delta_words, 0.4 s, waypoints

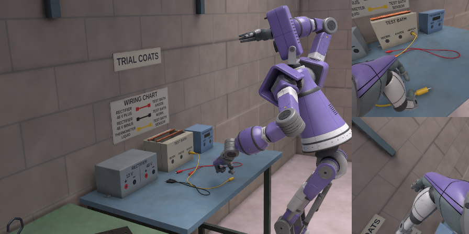R 376 103 2322, -98 16 -8, -7 6 100, 96, tips 15 -12 123, 21 106 124, 4 106 125, -13 107 122. L 217 736 1863, 30 91 28, 71 -1 -71, 13, tips 17 -27 106, 17 -67 108, 6 -44 75, -10 -40 66. Base. Camera 784, -1 23 97, 100 5 0

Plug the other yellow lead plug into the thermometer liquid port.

R right 0 L right 19 down 46 away 17 tipnear 3 tipleft 2 open 1t500500500i500500500m500500499r500500500 B500500500
